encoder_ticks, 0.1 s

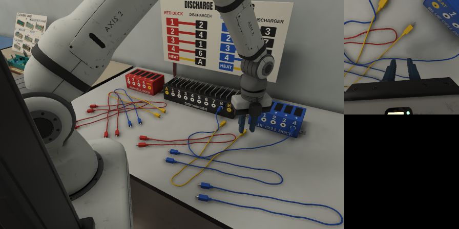R joints 73 45 102 0 32 -67, 218 -521 843, 0 -1 -100, -10 -99 1, 26. Torso joints 533. Base. Camera -328 -173 1316, 82 -15 -56, -21 -98 -4
2879,2564,3207,2045,2417,1286,26,533,0,0,2048

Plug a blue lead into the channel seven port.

2851,2519,3328,2043,2347,1121,26,533,0,0,2048
